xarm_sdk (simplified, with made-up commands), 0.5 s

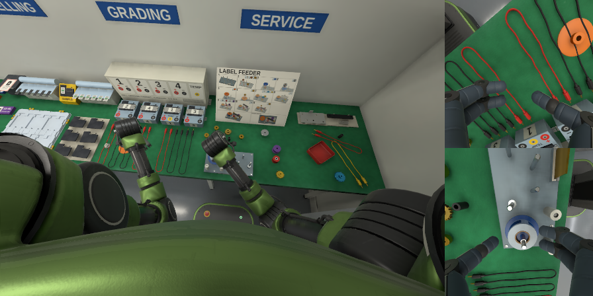R 418 61 85, -2 -1 -100, -100 -3 2, 59, tips 0 -39 139, 12 37 139, -12 37 139. L 429 447 93, 0 -1 -100, 63 78 0, 34, tips 0 26 129, 12 -25 131, -12 -25 131. Base. Camera 93 8 843, 42 4 -91, 10 -100 0
right.set_servo_cartesian([418.4, 61.3, 84.8, 179.1, -0.3, -88.5])
right.set_gripper_position(399)
right.move_thumb(0.0, -39.1, 138.7)
right.move_index(11.5, 37.3, 139.0)
right.move_middle(-11.5, 37.4, 139.2)
left.set_servo_cartesian([429.3, 447.0, 92.5, -179.8, 0.5, 141.3])
left.set_gripper_position(230)
left.move_thumb(0.0, 26.3, 129.3)
left.move_index(11.5, -25.1, 130.5)
left.move_middle(-11.5, -24.9, 131.0)
base.move(0.0, 0.0, 0.0)

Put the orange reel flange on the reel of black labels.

right.set_servo_cartesian([457.6, -59.1, 108.7, 179.5, -0.5, -99.5])
right.set_gripper_position(414)
right.move_thumb(0.0, -39.5, 139.3)
right.move_index(11.5, 38.5, 139.9)
right.move_middle(-11.5, 38.6, 140.1)
left.set_servo_cartesian([433.1, 567.6, 69.1, -180.1, 0.0, 151.2])
left.set_gripper_position(228)
left.move_thumb(0.0, 25.9, 129.2)
left.move_index(11.5, -24.8, 130.4)
left.move_middle(-11.5, -25.0, 130.9)
base.move(-0.1, 0.0, 0.0)
